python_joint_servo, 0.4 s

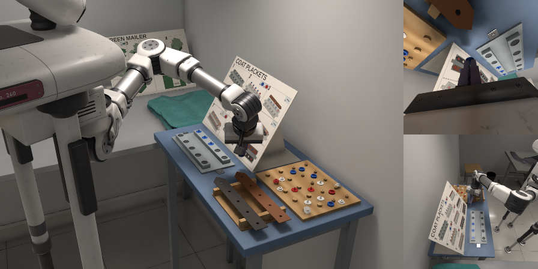R joints -27 110 94 120 94 97 45, 666 -160 78, 35 33 -88, -69 72 0, 3. Torso joints 591. Camera -254 -898 741, 63 63 -46, 70 -71 -1
arm.servo_j([-0.464, 1.925, 1.634, 2.090, 1.645, 1.699, 0.779])
arm.gripper.move(0.003)
torso.move(0.591)

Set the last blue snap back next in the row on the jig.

arm.servo_j([-0.737, 1.922, 1.621, 2.166, 1.683, 1.662, 0.867])
arm.gripper.move(0.000)
torso.move(0.590)
